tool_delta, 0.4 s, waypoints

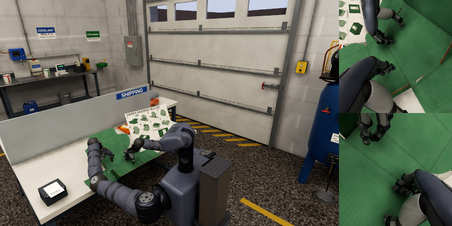R -317 922 1284, -1 100 0, -73 -1 68, 53, tips 14 14 124, 21 81 125, 4 84 125, -13 85 121, -28 87 109. L -478 865 1200, -33 94 9, -70 -18 -70, 96, tips 15 12 123, 21 -104 125, 4 -106 125, -13 -107 121, -29 -105 102. Base. Camera 1739, -1 38 92, 100 2 0

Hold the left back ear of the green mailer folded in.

R499499511501499500505t500497501i500502500m500500500r500501500 L499500501500500500490t502486501i500498500m500514500r500500500l500499499 B500500500
